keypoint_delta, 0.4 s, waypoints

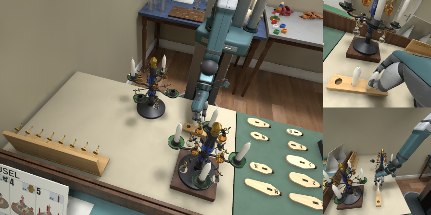R 232 693 572, 26 94 -22, -65 0 -76, 5, tips 15 31 124, 16 59 126, 7 43 70. Base. Camera 785, 6 73 68, 100 -8 0

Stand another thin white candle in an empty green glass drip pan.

R500493500497500496504500504t501511497i502490497m500500496 B500500500
